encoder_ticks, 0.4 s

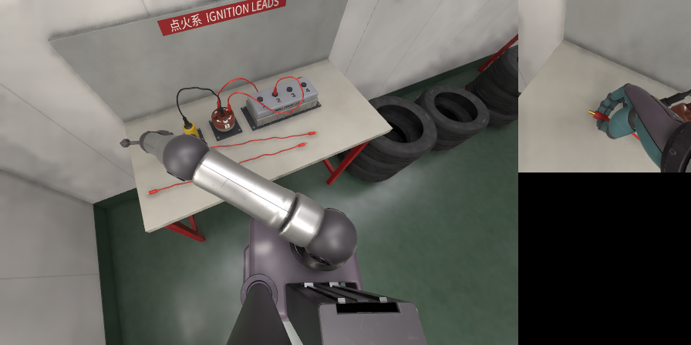R joints -63 77 -13 50 -27 26 80, 506 588 58, -2 16 -99, 99 14 0, 11, tips 14 33 124, 23 59 125, 6 60 124, -10 42 56, -21 40 52. Torso joints 823. Base. Camera 3 156 837, 43 -1 -90, -2 -100 0
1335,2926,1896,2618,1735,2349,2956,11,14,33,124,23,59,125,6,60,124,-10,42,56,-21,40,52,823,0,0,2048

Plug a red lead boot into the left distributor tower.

1333,2913,1899,2626,1729,2365,2936,0,17,49,118,22,50,122,6,53,121,-11,43,56,-21,41,51,823,0,0,2048
